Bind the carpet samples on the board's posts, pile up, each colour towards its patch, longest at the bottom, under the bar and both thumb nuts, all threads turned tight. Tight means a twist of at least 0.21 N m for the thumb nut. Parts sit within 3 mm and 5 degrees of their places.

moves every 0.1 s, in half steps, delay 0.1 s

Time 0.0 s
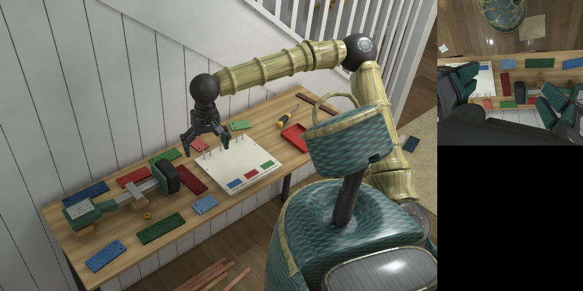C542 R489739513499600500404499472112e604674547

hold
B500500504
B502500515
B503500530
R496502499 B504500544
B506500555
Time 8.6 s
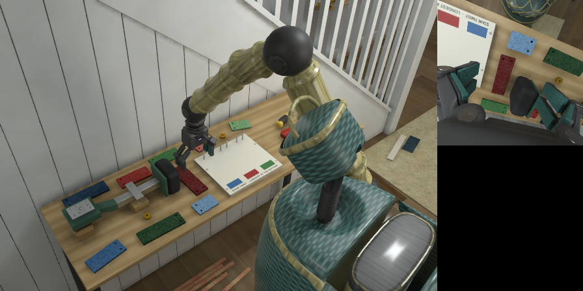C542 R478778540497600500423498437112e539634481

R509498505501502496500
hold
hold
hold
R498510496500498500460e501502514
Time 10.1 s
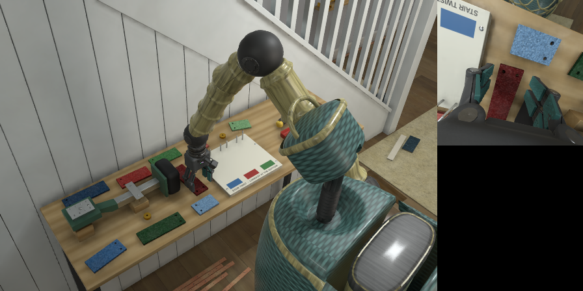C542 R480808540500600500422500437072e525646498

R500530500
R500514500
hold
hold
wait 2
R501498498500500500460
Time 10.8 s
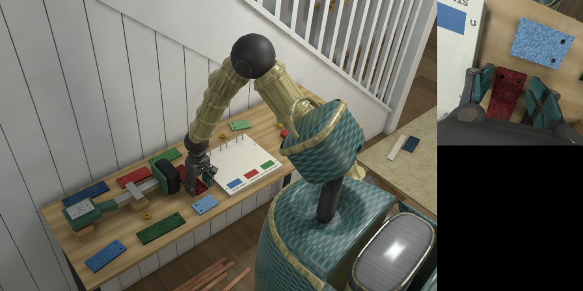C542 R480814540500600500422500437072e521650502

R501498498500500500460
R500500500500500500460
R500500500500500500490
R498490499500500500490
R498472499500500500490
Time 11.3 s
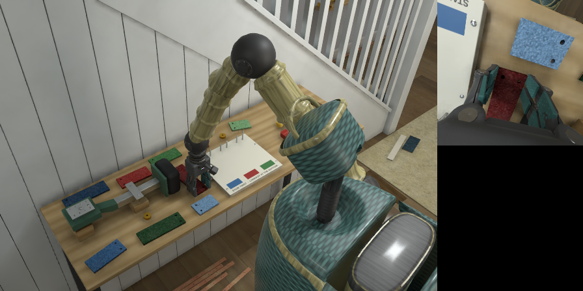C542 R480814540500600500422500437055e521650502

R500444500
R500416500
R500398500500498500500
R502394501500496500500
R505410510498482499500
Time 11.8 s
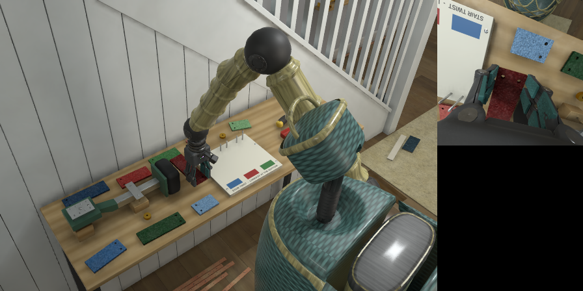C542 R480797540500600500423500436055e531641493

R510434522498458499500
R516464534498434499500e558482549
R524486543500420500500e558492577
R527498549500412500500e562498594
R528500550499410502500e565506597
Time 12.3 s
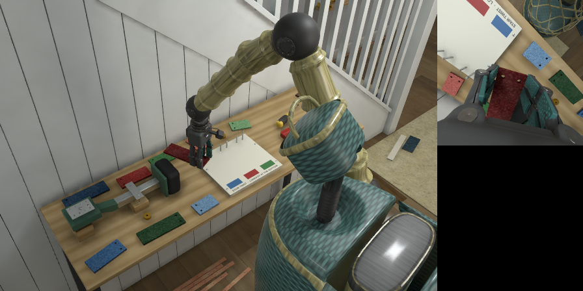C542 R484781547500600500459500409055e548633500

R528500550499410502500e568510594
R528498550500410500500e570514591
R527498549500412500500
R527500549500412500500
R528500550500410500500
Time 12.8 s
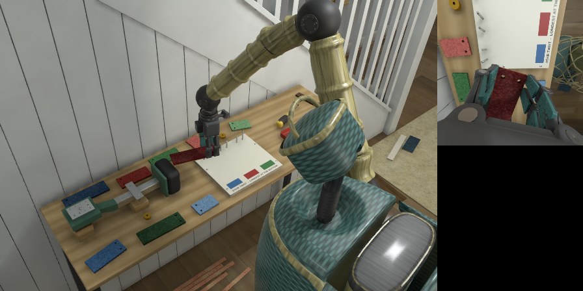C542 R492781560500600500541499409055e567637526

R528500550500410500500
R527500549499410502500
R527500549499410502500
R528504550502412501500
R527514549502412501500
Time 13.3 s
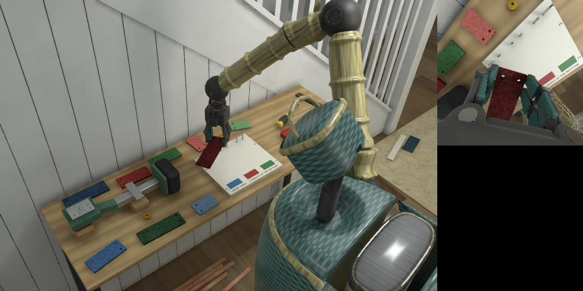C542 R499782574500600499596500471055e588648549

R527534546500410500500
R527558546500412500500
R522564539500424500500
R515550526500446500500
R507528511500468500500
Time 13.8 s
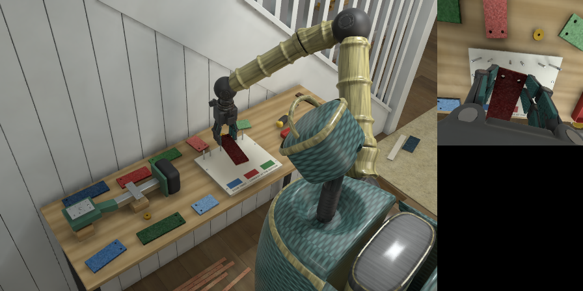C542 R507793587500600500588500548055e602665568

R502510501
hold
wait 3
R498498499
hold
R498498499
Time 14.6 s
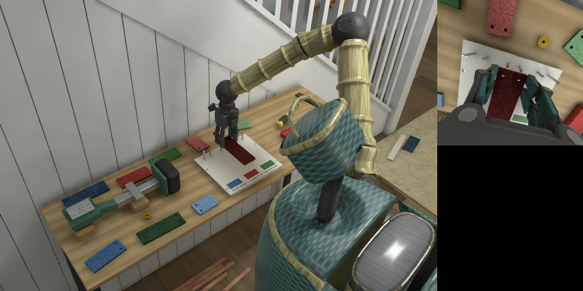C542 R508797589500600500580500560055e603668571

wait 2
R496500505
R495502512
R494508513
R495510512
R495512509
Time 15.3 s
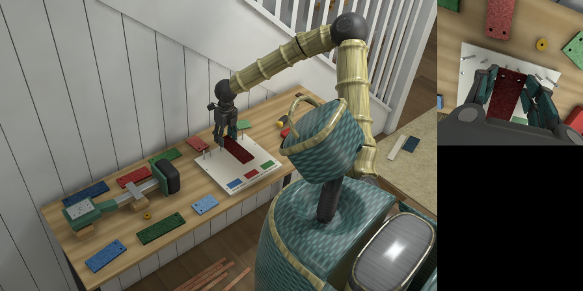C542 R507797591500600500580500560055e602669571

R498512506
R500516500
R501518498
R498520499
R498524499
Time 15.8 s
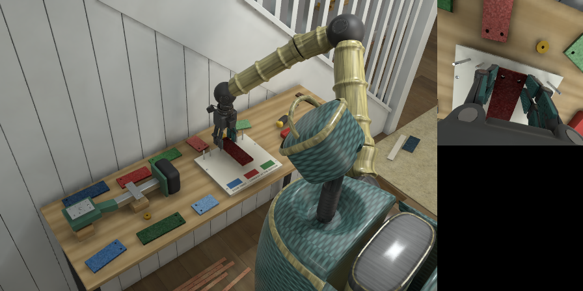C542 R506802592500600500580500560055e600671573

R500526500
R501526498
R498526499
R498524499e494516510
R500514500e501512508
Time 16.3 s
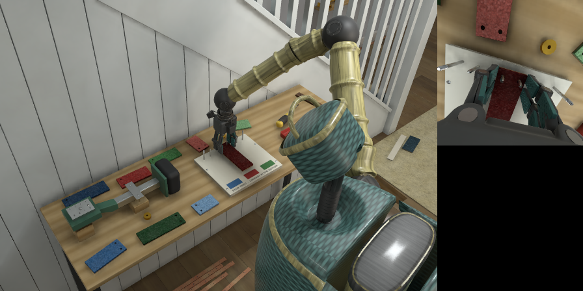C542 R506809592500600500580500560055e596674575

R501504498e502504504
Re497502500
hold
R500502497498500499510
R498502499498500499509
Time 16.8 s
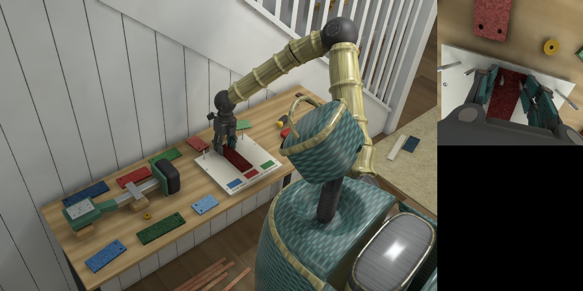C542 R506810592500600501580500560055e597675575

hold
hold
R501498498
Re520518514
Re536538525
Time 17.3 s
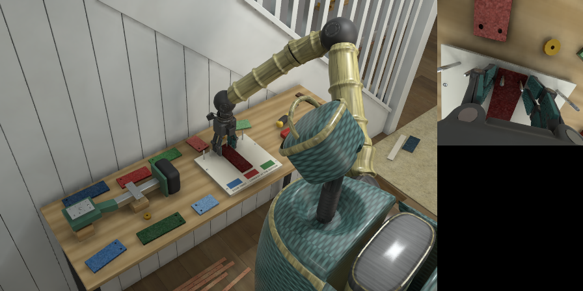C542 R506811592500600500580500560064e596676576

R500502500e542550530
Re542554530
Re541554529
R498498499e541554526
Re538556524
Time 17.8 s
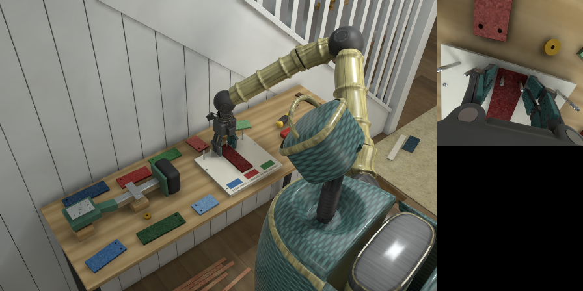C542 R506811592500600500580500560064e606688583

Re533556523
Re532556521
Re530556520
R500492500
R500478500
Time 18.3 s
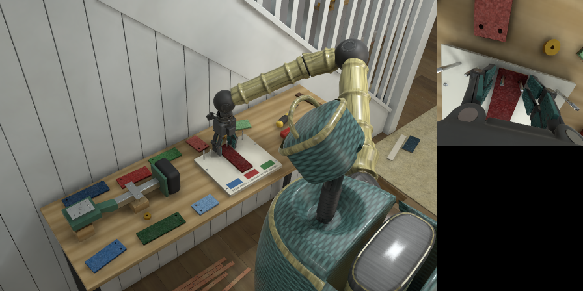C542 R506811592500600500580500560064e615703589

R490454494502502501500
R478430486502508501500
R456412478500516500500
R431408468498522499500
R411412456498528499500e423444480
